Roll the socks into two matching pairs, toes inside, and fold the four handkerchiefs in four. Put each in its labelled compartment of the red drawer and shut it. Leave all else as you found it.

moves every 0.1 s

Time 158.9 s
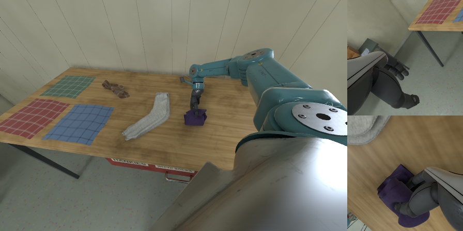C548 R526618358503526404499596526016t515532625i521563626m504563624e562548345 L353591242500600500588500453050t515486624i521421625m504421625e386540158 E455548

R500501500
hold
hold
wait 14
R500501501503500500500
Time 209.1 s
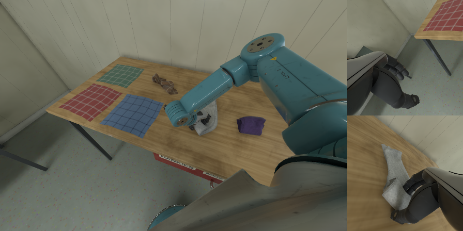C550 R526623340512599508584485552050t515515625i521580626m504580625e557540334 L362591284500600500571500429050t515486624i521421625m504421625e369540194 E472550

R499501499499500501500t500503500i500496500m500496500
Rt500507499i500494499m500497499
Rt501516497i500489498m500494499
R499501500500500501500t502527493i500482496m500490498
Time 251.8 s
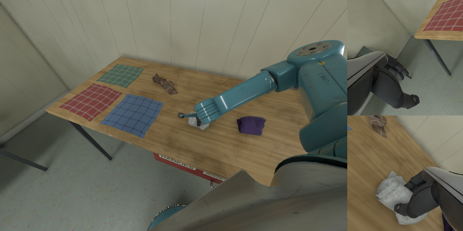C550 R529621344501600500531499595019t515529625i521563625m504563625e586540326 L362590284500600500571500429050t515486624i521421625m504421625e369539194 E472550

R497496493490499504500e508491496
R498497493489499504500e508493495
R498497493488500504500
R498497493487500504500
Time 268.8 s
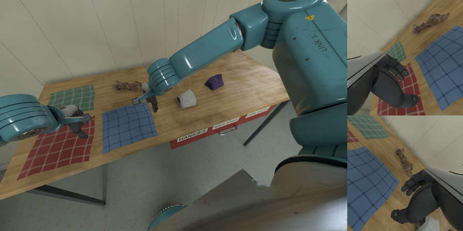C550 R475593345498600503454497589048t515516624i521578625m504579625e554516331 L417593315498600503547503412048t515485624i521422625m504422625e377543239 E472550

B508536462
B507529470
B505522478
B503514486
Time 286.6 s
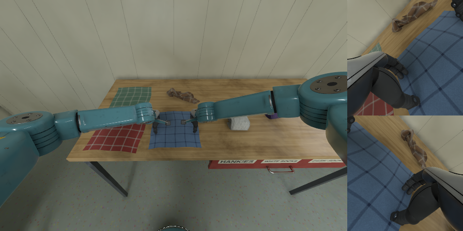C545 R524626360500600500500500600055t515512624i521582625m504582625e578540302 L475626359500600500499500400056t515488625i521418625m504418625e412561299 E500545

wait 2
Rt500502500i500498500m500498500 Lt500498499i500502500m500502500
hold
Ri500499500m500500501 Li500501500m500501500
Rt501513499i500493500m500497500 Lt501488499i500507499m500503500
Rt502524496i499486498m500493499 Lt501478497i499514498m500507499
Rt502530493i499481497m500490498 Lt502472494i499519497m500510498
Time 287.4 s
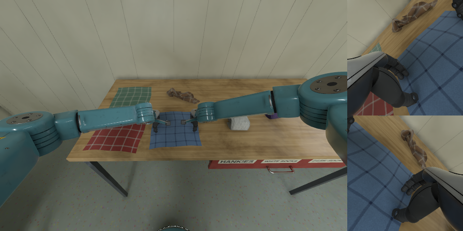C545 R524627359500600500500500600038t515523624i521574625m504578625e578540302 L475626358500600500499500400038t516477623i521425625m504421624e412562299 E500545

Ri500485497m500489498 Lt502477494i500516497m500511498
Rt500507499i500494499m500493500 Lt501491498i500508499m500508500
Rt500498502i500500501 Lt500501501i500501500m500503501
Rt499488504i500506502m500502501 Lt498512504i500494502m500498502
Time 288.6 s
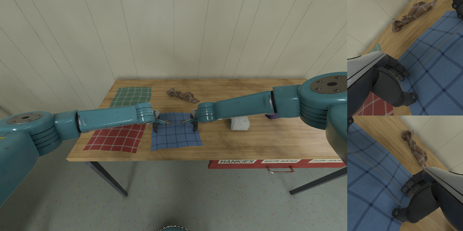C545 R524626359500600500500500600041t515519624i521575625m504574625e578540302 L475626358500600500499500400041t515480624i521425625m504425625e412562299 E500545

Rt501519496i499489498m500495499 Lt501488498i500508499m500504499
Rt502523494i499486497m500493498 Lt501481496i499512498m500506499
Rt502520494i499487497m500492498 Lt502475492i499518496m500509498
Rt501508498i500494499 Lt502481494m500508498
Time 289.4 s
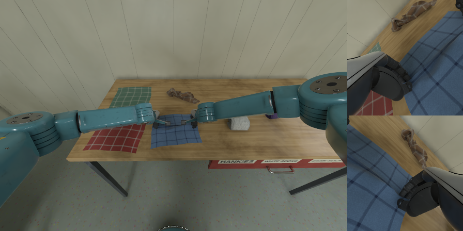C545 R524627359500600500500500600008t516540622i520561624m504564624e578541302 L475627358500600500499500400003t516457621i521442623m504437623e412562298 E500545

Rt499498501m500499500 Lt499503502i500500501m500501501
Rt500498501m500499501 Lt499503502i500499501
Rt500504499i500497500m500498500 Lt500498500i500502500m500502501
Rt501511496i500493498m500496499 Lt500498500i500501500
Rt502521491i500486495m500492497 Lt501492497i500505498m500504499
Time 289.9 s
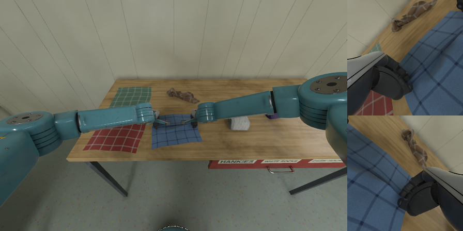C545 R524627359500600500500500600001t516543621i520558623m504561623e578541302 L475627358500600500499500400002t516458622i520443624m504439624e412562298 E500545

Rt503521490i500486494m500492497 Lt501490496i500507498m500504499
Rt503523488i499484493m500491497 Lt502483493i500512496m500506498
Rt503525487i499482493 Lt502480491i499514495m500507498
Rt503525486i499481492m501491496 Lt503474486i499518492m500509497
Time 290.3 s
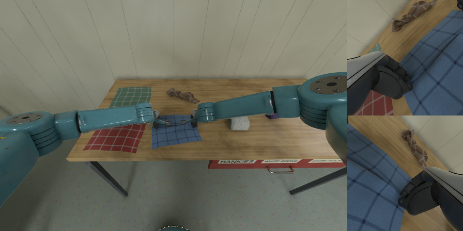C545 R524627359500600500500500600000t516544621i520558624m504559624e578541302 L475627358500600500499500400000t516457622i521443624m504443623e412562299 E500545

Rt504526486m501490496 Lt503473485i499520491m500509496
Ri501480491 Lt504472484m501509496
Li499521490
Rt505527485 Lt505472485i502522490
Lm500509496
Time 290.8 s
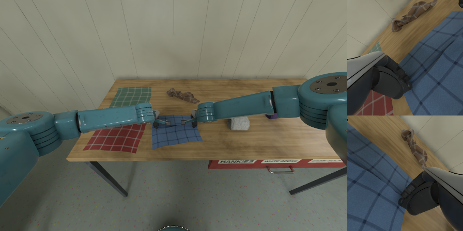C545 R524627359500600500500500600000t514544621i516558624m504558624e578541302 L475626358500600500499500400000t516456621i518442624m505444623e412562299 E500545

Rm500490495
Ri503479491 Lt504472484i502524489
hold
Rm501489496
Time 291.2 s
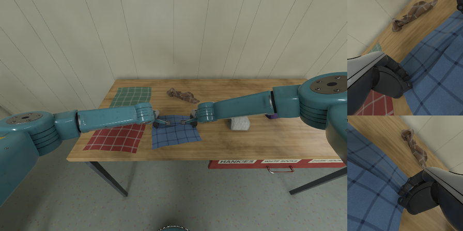C545 R524627359500600500500500600000t517546621i525557624m504555622e578541302 L475626358500600500499500400000t517455622i521442625m504444624e412562299 E500545

Rt503527485 Lt503472484m500510495
Rm501492497
Rt503527485
Lt503471484
hold
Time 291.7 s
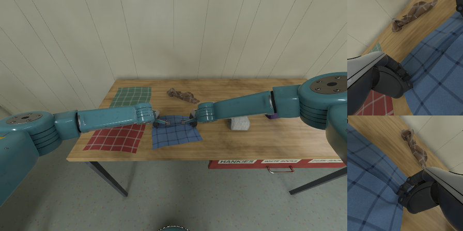C545 R524627359500600500500500600000t517547621i526557624m504555623e578541302 L475626358500600500499500400000t517455622i521442625m503445624e412562299 E500545

Ri493480491m501491496
Li498525488
hold
Rt503527485 Lt502474486i498523490m501508496
Lt500487494i499515495m501504499
L500502500500500500500t498505501i499502499m501497501
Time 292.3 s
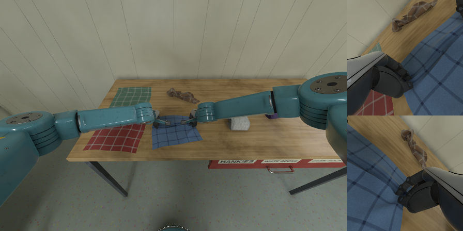C545 R524627359500600500500500600000t518547621i528556624m504554623e578540302 L475626358500600500500500400000t518456622i522443625m504445624e412562299 E500545

Rt503528484i491480491m500490496 Lt497511502i499497500m500495501
Lt497513502i499495500m500493501
Ri492479490 Lt498513502i500492501m500492501
Ri493478489m501490495 L500502500501500500500t499508501i500492501m500493501
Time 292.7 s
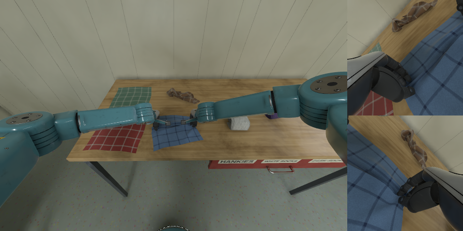C545 R524626359500600500500500600000t515547621i523557625m503554624e578540302 L475626358500600500500500400016t515469624i521438625m504437625e412562299 E500545

Rt504528483 Lt500509500i500490500m500491500
Ri497476488 L500502500i500492500m500493500
Lt500511500i500491500m500491500e501497501
Lt500510500i500493500m500493500
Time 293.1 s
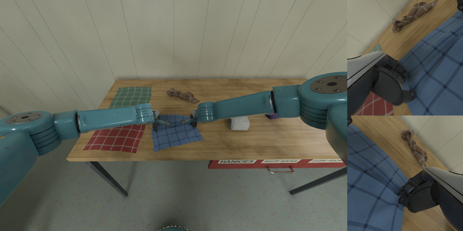C545 R524627359500600500500500600000t515547621i523557625m503554624e578541302 L475626358500600501500501400033t515476624i521428625m504428625e411561299 E500545

Lt500511500i500492500m500492500
Lt500512500i500491500m500491500
Lt501511500m500492500
L500501500501500500500t501512500i500491499m500491500
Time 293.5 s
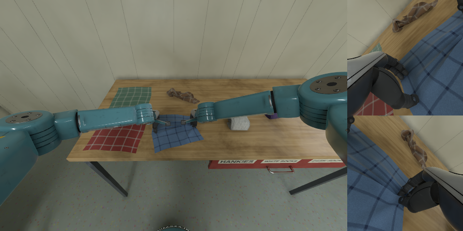C545 R524627359500600500500500600000t515547621i523557625m503554624e578540302 L475626358500600501500501400052t515486624i521419625m504419625e412561299 E500545

Lt500510500
Lt500510500i500497500
Li500502501m500501501
Lt500504500m500503501
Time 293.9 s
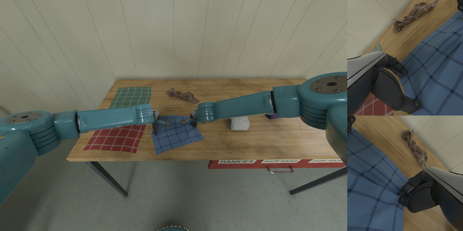C545 R524627359500600500500500600000t515547621i523557625m503554624e578540302 L475626358500600502500502400065t516496624i521416625m504415625e411561299 E500545

Lt499498500i500503500m500501500
Lt500479499i500511499m500505499
Lt501465495i500520497m500509498
Lt502463493i500521496m500512498
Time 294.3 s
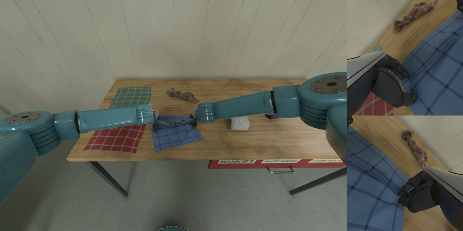C545 R524627359500600500500500600000t515547621i523557625m503554624e578541302 L475627358500600502500502400030t516472622i521431623m504422624e411561299 E500545

Lt499511501i500491501m500497501
Lt498523504i500483503
hold
Lt500512501
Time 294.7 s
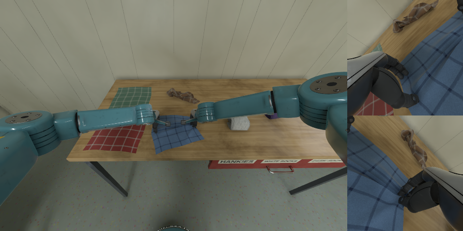C545 R524627359500600500500500600000t515547621i523557625m503554624e578541302 L475626359500600502500502400052t515485624i521419626m504418625e411561299 E500545

Lt500508500
hold
Lt500505500
Lt500503500
hold
Lt500501500
L500501499
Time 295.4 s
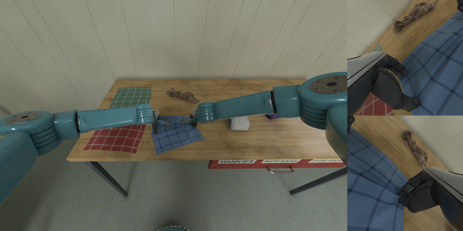C545 R524627359500600500500500600000t515547621i523557625m503554624e578540302 L475626359500600502500502400058t515491624i521418626m504418625e411561299 E500545

L500499499t500500501
L500497500
L500495501t500499500
L500495499500499500500t500501500
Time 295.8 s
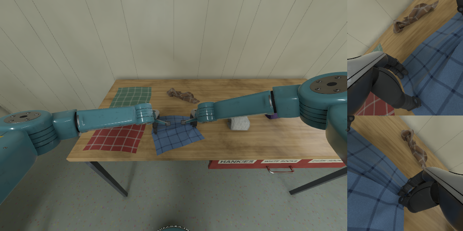C545 R524627359500600500500500600000t515547621i523557625m503554624e578540302 L475625358500600502500502400058t515491625i521418626m504418625e411561299 E500545

L500497494500497500500t500496500i500504500m500502500
L500499490500496500500t500500499i500501500m500501500
L500500488500496500500t500498500i500501500
L501500489499495500500t500498500i500498500
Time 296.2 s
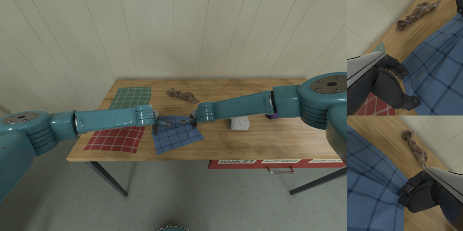C545 R524627359500600500500500600000t515547621i523557625m503554624e578540302 L475624354500600502505502400055t515490624i521420626m504419625e410561298 E500545

L501500489499495500500t500498500i500499500
L501501490499496500500
L500502495
L500504499
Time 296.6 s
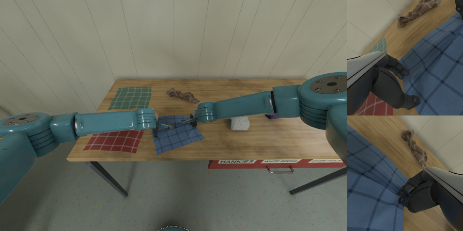C545 R524627359500600500500500600000t515547621i523557625m503554624e578540302 L475625351500600501510501401054t516488624i521419626m504419625e410562298 E500545

L500505500
L500505500
L500505500
L500504500
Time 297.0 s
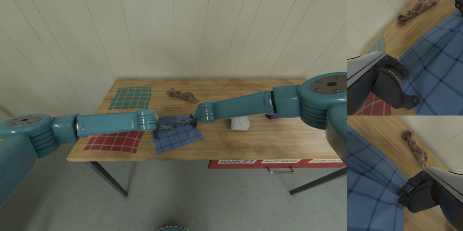C545 R524627359500600500500500600000t515547621i523557625m503554624e578540302 L475626351500600501510501401054t515488624i521419626m504419625e411563298 E500545

L500503500
Lt500498500i500501500
Lt500489499i500507499m500503499
Lt501481497i500512498m500506499
Lt501479497i500513498m500508499
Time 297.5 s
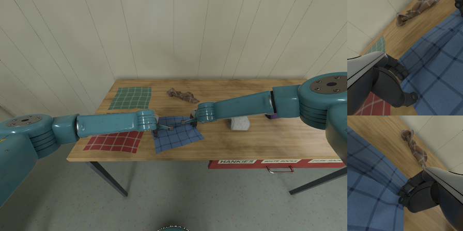C545 R524627359500600500500500600000t515547621i523557625m503554624e578541302 L475627351500600501510501401035t516476623i521428624m504423624e411563298 E500545

Lt501484497i500510498m500508499
Lt500495500i500505500m500505500
Lt500502501i500501501m500503501
Lm500502501
Lt499507502i500496501m500499501
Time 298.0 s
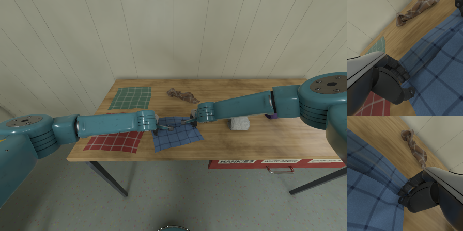C545 R524627359500600500500500600000t515547621i523557625m503554624e578541302 L475627351500600501510501401022t516468622i521434624m504429624e411563298 E500545

Lt499511502i500493501m500497501
Lt499512502i500491501m500495501
Lt500511501i500492501
Lt500510501i500494501m500496501
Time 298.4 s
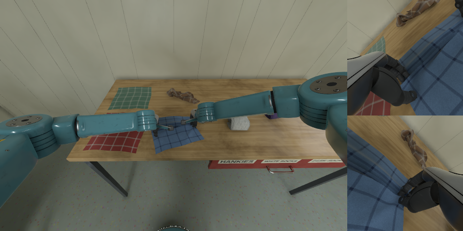C545 R524627359500600500500500600000t515547621i523557625m503554624e578541302 L475626351500600501510501401036t515477624i521426625m504426625e411563298 E500545

hold
L500503500t500506500
Lt500498500i500501500m500499500
Lt501490499i500506499m500502500
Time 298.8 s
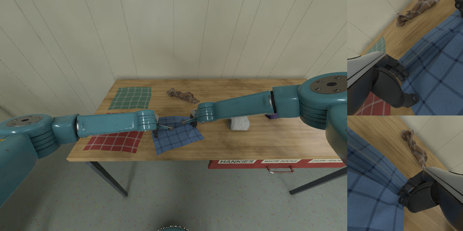C545 R524627359500600500500500600000t515547621i523557625m503554624e578541302 L475626351500600501510501401044t515483624i521424626m504425625e411563298 E500545

Lt501480497i500511498m500505499
Lt502473493i500516496m500509498
Lt502476493i500515496m500510498
Lt501488496i500509498
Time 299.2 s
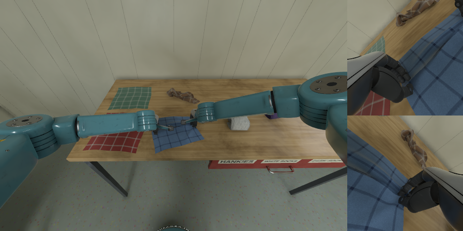C545 R524627359500600500500500600000t515547621i523557625m503554624e578540302 L475627351500600501510501401006t517457619i521440622m504433623e411563298 E500545

Lt498518505i500491503m500498502
Lt498525507i500488504m500495503
Lt498519505i500490503m500496503
Lt500507502i500494502m500498503
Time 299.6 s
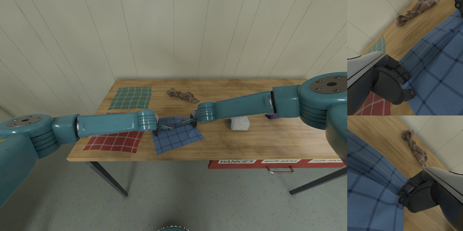C545 R524627359500600500500500600000t515547621i523557625m503554624e578541302 L475626351500600501510501401027t515474624i521432625m504432625e411563298 E500545

hold
Lt500498500i500501500m500500501
Lt500490498i500506499m500503499
Lt501483496i500511497m500505498
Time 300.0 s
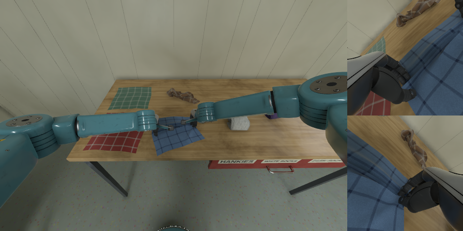C545 R524627359500600500500500600000t515547621i523557625m503554624e578541302 L475626351500600501510501401021t515470624i521434625m504434625e411563298 E500545

Lt502481495i500512497m500506498
Lt502480493i499513496m500506498
Lt502482493i499512496m500506498
Lt502482492i499513495m500507498
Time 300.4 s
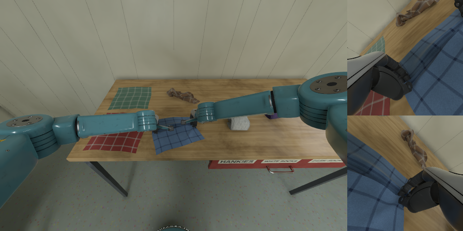C545 R524627359500600500500500600000t515547621i523557625m503554624e578540302 L475627351500600501510501401000t516456620i520442623m504441623e411563298 E500545

Lt502483492i500513495
Lt503479489i500517493m500507497
Lt503480490m501507498
Lt503476487i499520491m501508497
Lt503475486i498521491
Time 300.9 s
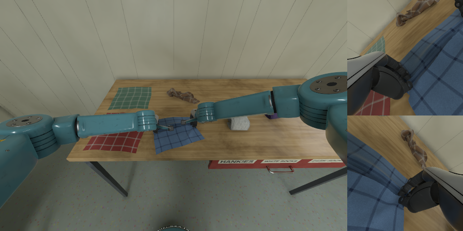C545 R524627359500600500500500600000t515547621i523557625m503554624e578541302 L475627351500600501510501401000t518455621i523442624m505445623e411563298 E500545

Lt502475486m500507497
Lt502476487i493519492m500505498
Lm500506498
Lt502475486i492518492
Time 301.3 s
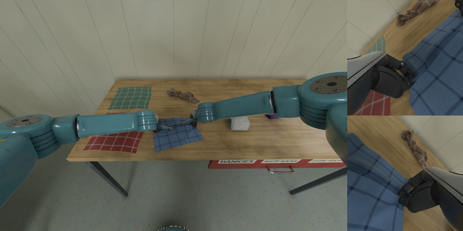C545 R524627359500600500500500600000t515547621i523557625m503554624e578541302 L475627351500600501510501401000t518453620i528445624m504448622e411563298 E500545

Li492519491m500506497
Lm500506497
Lt504475486i496522490
Li499523489
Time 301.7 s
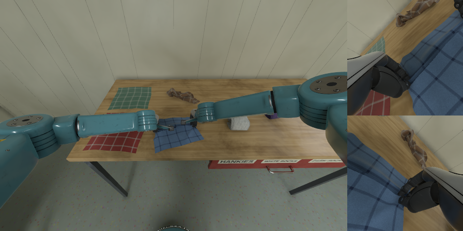C545 R524627359500600500500500600000t515547621i523557625m503554624e578541302 L475626351500600501510501401000t514452620i520442625m503447623e411563298 E500545

Li500524489m501508497
Lt506475485i500525488m501509496
hold
Li499526488
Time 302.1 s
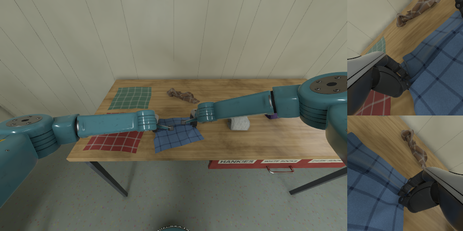C545 R524627359500600500500500600000t515547621i523557625m503554624e578541302 L475626351500600502510502401000t514451620i521442625m503447623e411563298 E500545

hold
Lt505475485
Lt505474485
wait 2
Lm502509496
hold
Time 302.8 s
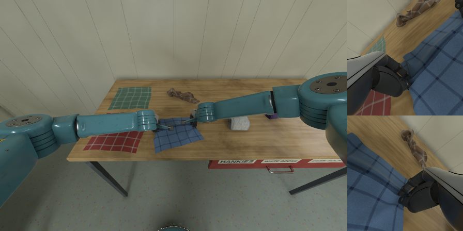C545 R524627359500600500500500600000t515547621i523557625m503554624e578541302 L475626351500600501510501401000t515451620i522442626m504448624e411563298 E500545

hold
R500498500 L500499502500501501500m501509495
R500493500 L499494504499503501500
R500488501 L499489507499504500500i497526487e498489503
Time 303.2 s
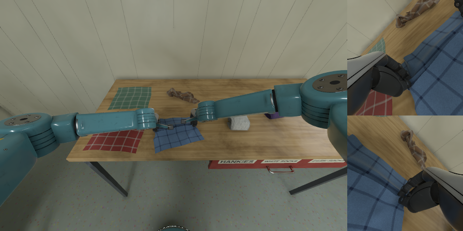C545 R524625359500600500500500600000t515547621i523557625m503554624e578539302 L475625352500600501508501400000t515451621i522442626m505448624e410562298 E500545

R500485501e501487499 L499486508500504500500
R500484502 L499485509500504500500
R500483503 L499484510499504500500
R500483503 L499484510499504500500
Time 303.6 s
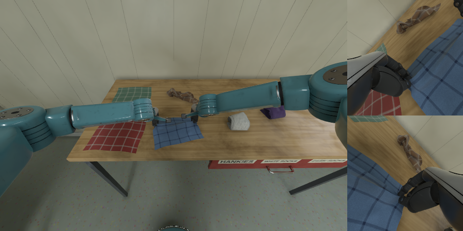C545 R524618360500600500500500600000t515547621i523557625m503554624e579535301 L474618356500600500502500400000t515451621i522442626m505447624e410558299 E500545

R500482504 L499483511500503499500
R500481505 L499482511
R500481507 L500481512
R500481508 L501481512
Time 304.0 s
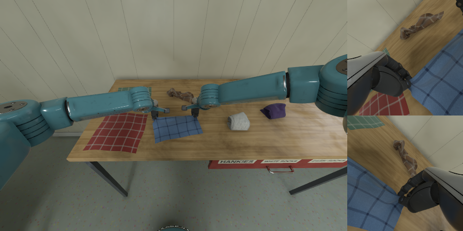C545 R524610363500600500500500600000t515547621i523557625m503554624e579530301 L474611361501600500500500400000t515451621i522442626m505447624e410554300 E500545

R500481510 L500481512
R499481511 L499482513
R499482511 L499482514
R500484512 L500483514
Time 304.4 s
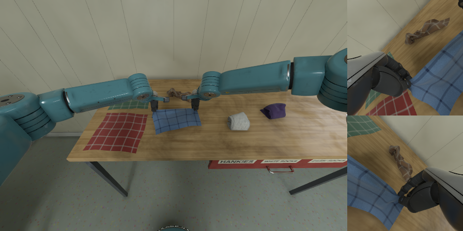C545 R524602367500600500500500600000t515547621i523557625m503554624e578527301 L474603366500600500500500400000t515451621i522442626m505447624e412550301 E500545

R500485512 L501484514
R500486513 L500485515e508489504
R500487514 L500487515
R500488514 L500488515
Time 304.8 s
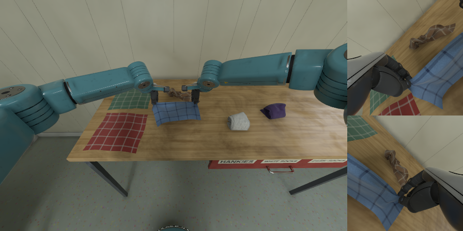C545 R524596373500600500500500600000t515547621i523557625m503554624e576525301 L474597373500600500500500400000t515451621i522442626m505447624e415546303 E500545

R500490514 L500489515
R500491514 L500490515
R500492514 L500491514
R500493513 L500492513
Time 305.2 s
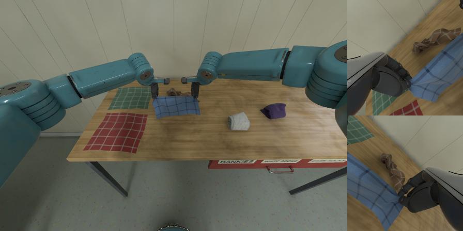C545 R524592379500600499500501600000t515547621i523557625m503554624e573526302 L474592379500600500500500400000t515451621i522442626m505447624e419544304 E500545

R500494512 L499493512
R500496508 L500496508
hold
hold
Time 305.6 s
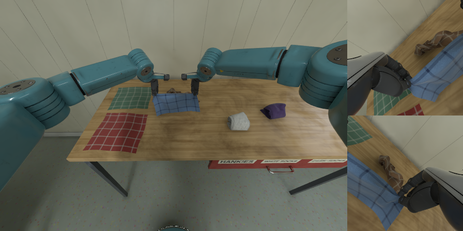C545 R524591381500600500500500600000t515547621i523557625m503554624e571527302 L474591381500600500500500400000t515451621i522442626m505447624e422543305 E500545

hold
hold
L500500500
hold
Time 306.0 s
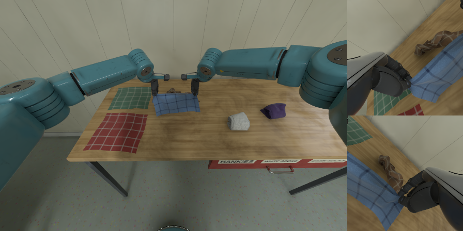C545 R524591381500600500500500600000t515547621i523557625m503554624e571527302 L474591381500600500500500400000t515451621i522442626m505447624e422543304 E500545

hold
hold
hold
hold
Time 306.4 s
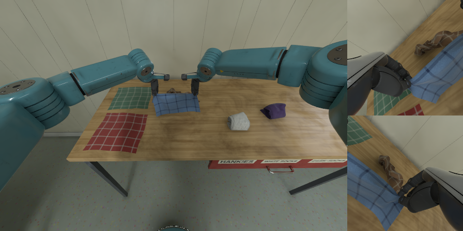C545 R524591381500600500500500600000t515547621i523557625m503554624e571527302 L474591381500600500500500400000t515451621i522442626m505447624e422543305 E500545

hold
hold
hold
hold
R500503497501500500500 L500503497501500500500
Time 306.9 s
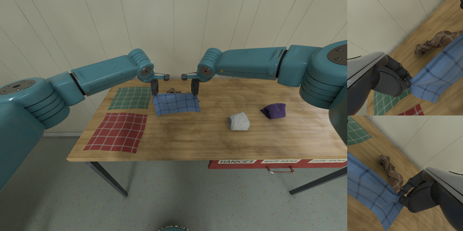C545 R524591381500600500500500600000t515547621i523557625m503554624e571527302 L474591381500600500500500400000t515451621i522442626m505447624e422543304 E500545

R500506493 L500506494
R500508491502500500500 L499509491502500500500
R500509491502500500500 L500509491
R500510491502500500500 L500509490502500500500
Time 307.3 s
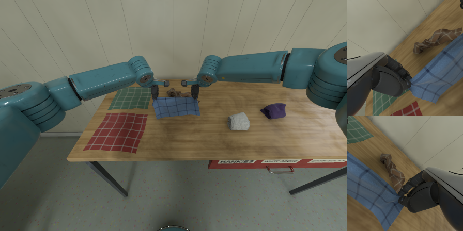C545 R524595378500600503500497600000t515547621i523557625m503554624e574526302 L474595378500600503500503400000t515451621i522442626m505447624e419545304 E500545

R500510490502500500500 L500509490
R500510488502500500500e506497498 L500510488502500500500
R500510487502500500500 L500511488502500500500e490503497
R500510487502500500500 L500511487502500500500
